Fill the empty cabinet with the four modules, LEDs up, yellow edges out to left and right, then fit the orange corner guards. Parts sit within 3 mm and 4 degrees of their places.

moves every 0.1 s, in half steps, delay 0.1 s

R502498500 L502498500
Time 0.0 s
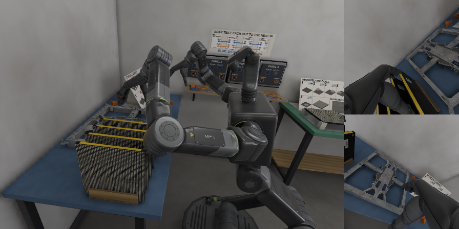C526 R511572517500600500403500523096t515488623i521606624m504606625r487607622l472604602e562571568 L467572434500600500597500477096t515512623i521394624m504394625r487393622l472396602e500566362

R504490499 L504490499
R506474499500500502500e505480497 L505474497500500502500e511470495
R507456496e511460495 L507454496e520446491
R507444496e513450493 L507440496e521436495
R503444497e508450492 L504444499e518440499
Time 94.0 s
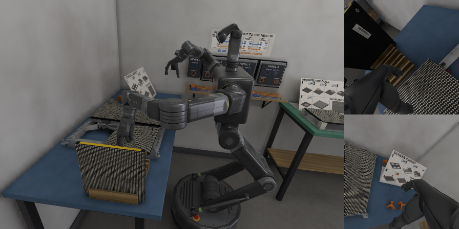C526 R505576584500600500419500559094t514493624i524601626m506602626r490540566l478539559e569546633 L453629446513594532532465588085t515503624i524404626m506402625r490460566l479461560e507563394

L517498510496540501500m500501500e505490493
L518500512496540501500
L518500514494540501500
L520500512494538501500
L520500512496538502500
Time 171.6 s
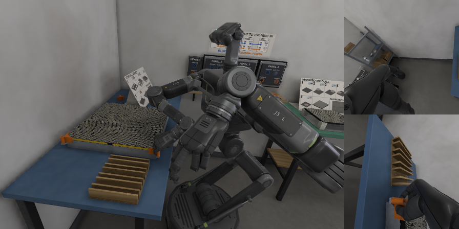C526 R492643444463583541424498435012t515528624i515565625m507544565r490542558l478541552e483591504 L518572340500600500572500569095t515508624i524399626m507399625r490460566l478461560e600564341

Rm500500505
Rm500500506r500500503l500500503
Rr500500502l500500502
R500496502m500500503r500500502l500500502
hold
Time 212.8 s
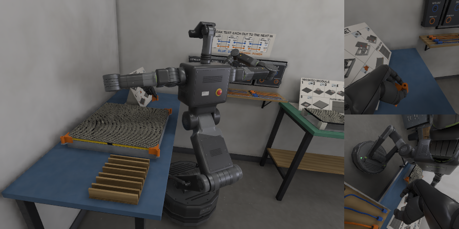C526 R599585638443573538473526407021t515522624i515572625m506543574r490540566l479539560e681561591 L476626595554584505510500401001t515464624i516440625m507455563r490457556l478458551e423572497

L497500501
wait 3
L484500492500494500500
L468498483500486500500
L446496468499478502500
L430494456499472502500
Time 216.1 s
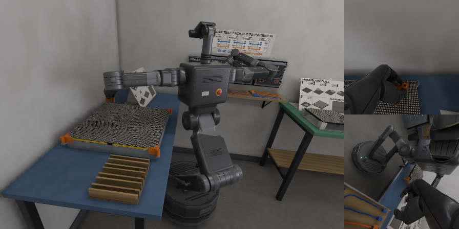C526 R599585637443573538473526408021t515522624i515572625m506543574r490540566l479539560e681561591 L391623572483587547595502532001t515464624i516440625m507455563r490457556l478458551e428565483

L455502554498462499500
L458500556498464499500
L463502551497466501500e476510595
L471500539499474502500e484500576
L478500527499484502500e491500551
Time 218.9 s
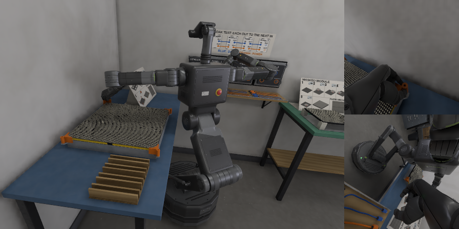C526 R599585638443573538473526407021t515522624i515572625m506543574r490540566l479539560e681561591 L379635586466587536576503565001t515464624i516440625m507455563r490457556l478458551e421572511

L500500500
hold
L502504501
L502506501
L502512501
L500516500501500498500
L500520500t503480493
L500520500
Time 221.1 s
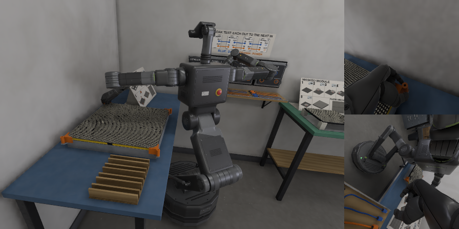C526 R599585638443573538473526407021t515522624i515572625m506543574r490540566l479539560e681561591 L379642586467587536577502564019t515476625i515429625m507456566r490459559l478459554e421574512

Lm499501507
Lm499499504r500500502l500500502
Lm500500502l500500502
Lm500499502r500500502
L500496500r500500502
L500484500r500500502l501501501
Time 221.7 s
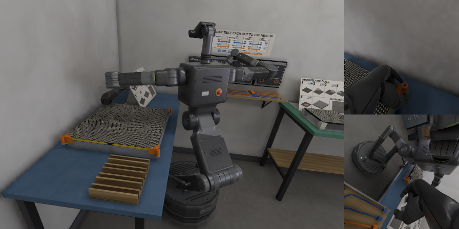C526 R599585638443573538473526407021t515522624i515572625m506543574r490540566l479539560e681561591 L379641586467587536577502564021t515479625i515428625m506456574r490459564l478460559e421573512

L501468498r500500502
L501444494
L500424487
L499412469
L502414454
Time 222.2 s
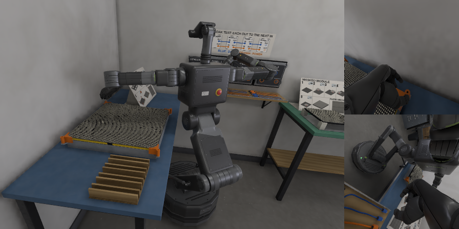C526 R599585638443573538473526407021t515522624i515572625m506543574r490540566l479539560e681561591 L379626582467587537577502564022t515479625i515428625m506456574r490459566l479461560e421569505

L501418445
L501422445
L503430451
L502442459
L499466478
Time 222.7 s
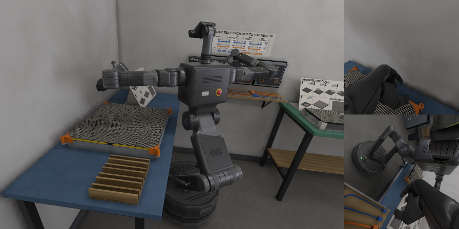C526 R599585638443573538473526407021t515522624i515572625m506543574r490540566l479539560e681561591 L380607569467587537577502564022t515479625i515428625m506456574r490459566l479461560e425565490

L499488493
hold
hold
hold
hold
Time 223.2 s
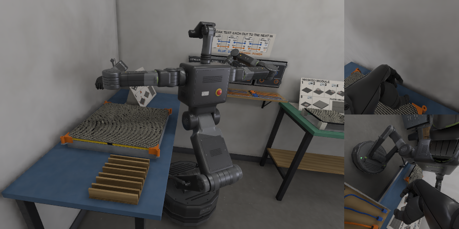C526 R599585638443573538473526407021t515522624i515572625m506543574r490540566l479539560e681561591 L380606568467587537577502564022t515479625i515428625m506456574r490459566l479461560e426565489

hold
hold
hold
hold
hold
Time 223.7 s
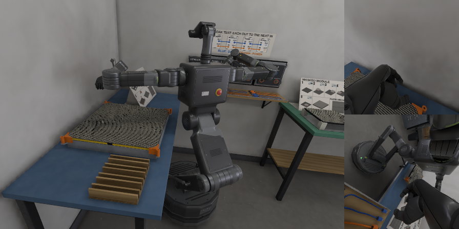C526 R599585638443573538473526407021t515522624i515572625m506543574r490540566l479539560e681561591 L380606568467587537577502564022t515479625i515428625m506456574r490459566l479461560e426565489

done
